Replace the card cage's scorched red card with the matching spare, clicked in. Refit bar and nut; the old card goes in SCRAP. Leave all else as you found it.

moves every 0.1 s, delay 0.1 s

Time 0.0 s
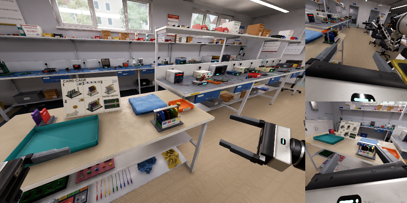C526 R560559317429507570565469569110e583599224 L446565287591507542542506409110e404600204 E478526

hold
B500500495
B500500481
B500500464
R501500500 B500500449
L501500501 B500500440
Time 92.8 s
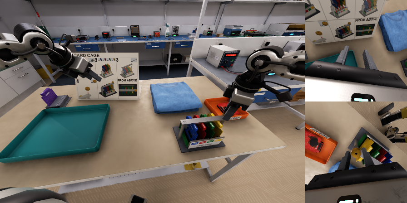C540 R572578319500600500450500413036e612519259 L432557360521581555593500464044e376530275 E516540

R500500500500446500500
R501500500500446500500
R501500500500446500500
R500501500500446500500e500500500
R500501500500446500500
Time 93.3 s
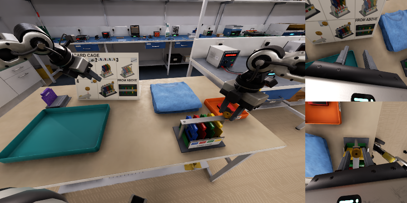C540 R573578319500600500547500412036e612522259 L432557360521581555593500464044e376530275 E516540

R500500500500446500500
R500500500500446500500
R500499501500446500500
R500500500500446500500
R500500500500446500500e500500500
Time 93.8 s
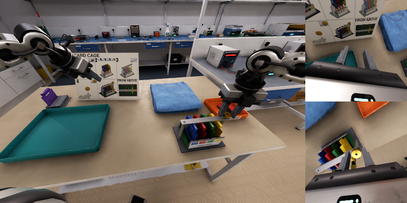C540 R573578319500600500600500505036e612524259 L432557360521581555593500464044e376530275 E516540

R500500500500446500500
R500500500500446500500
R500500500500446500500
R500500500500446500500
R500500500500446500500
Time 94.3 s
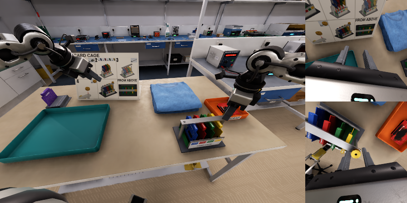C540 R573578319500600500556500583036e612524259 L432557360521581555593500464044e376530275 E516540

R501500500500446500500e500500500
R501500500500446500500
R500500500500446500500
R500501500500446500500
R500500500500446500500
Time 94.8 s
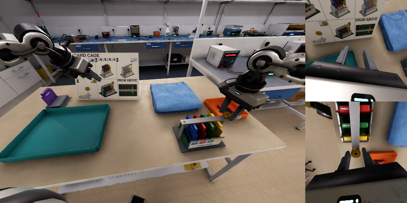C540 R573578319500600501449499586036e613526259 L432557360521581555593500464044e376530275 E516540

R500500500499446500500e500500500
R500500500499446500500
R500500500500446500500
R500500500500446500500
R500500500500450500500
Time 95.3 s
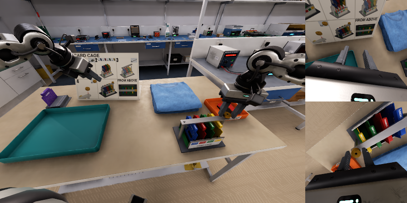C540 R573578319500600500400500500036e613527259 L432557360521581555593500464044e376530275 E516540

R500500500500469500500
R500500500500489500500
R500500500
hold
R500501500500500500464
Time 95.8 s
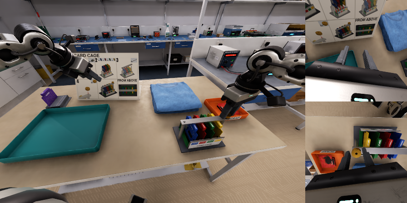C540 R573578319500600500407500463036e613528259 L432557360521581555593500464044e376530275 E516540

hold
R500500500
hold
R501500500500505500500
R501500500500524500500e501496498
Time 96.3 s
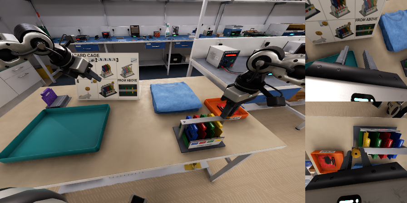C540 R573578319499600500406499465026e613528259 L432557360521581555593500464044e376530275 E516540

R501500500500543499500
R501500500500552499500
R501500500500554500500
R500500500500554500500
R500500500499554500500e499497501
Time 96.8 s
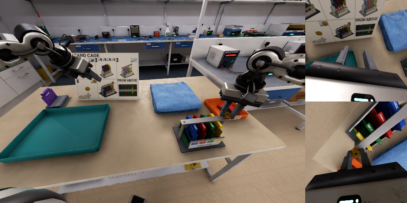C540 R573578319500600500411500546025e613527259 L432557360521581555593500464044e376530275 E516540

R500500500499554500500
R500500500500554500500
R500500500500554500500
R499500500499554500500e500495499
R499500501499554500500
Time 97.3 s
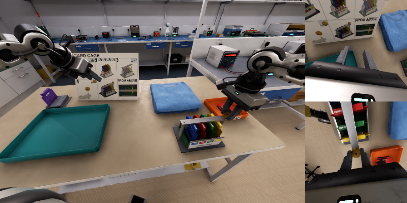C540 R573578319499600500493500600025e613526259 L432557360521581555593500464044e376530275 E516540

R499500501499554500500
R499500501500554500500
R499500501500554500500
R500500502500554500500
R500500502500554500500e499495500
